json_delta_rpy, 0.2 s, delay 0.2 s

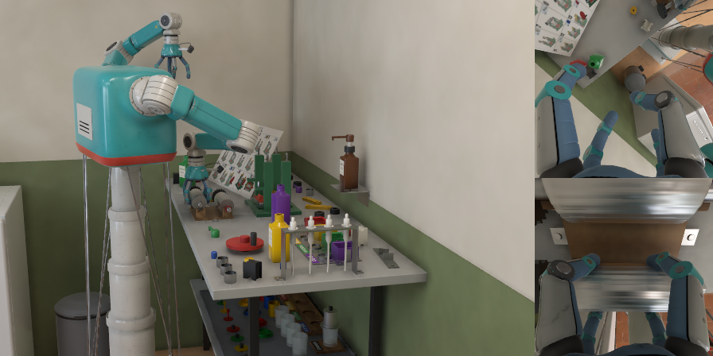R 265 8 54, 0 -1 -100, -86 -50 0, 74, tips 0 -46 123, 44 0 123, 0 42 123, -40 0 123. L 310 347 477, 0 0 -100, -12 -99 0, 26, tips 0 20 123, 65 0 123, 0 -20 123, -66 0 123. Base. Camera -662 -2252 646, 46 86 -21, 88 -47 0

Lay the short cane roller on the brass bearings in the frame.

{"right": {"position": {"x": -0.9, "y": -0.2, "z": 11.7}, "grip": 0.47}}
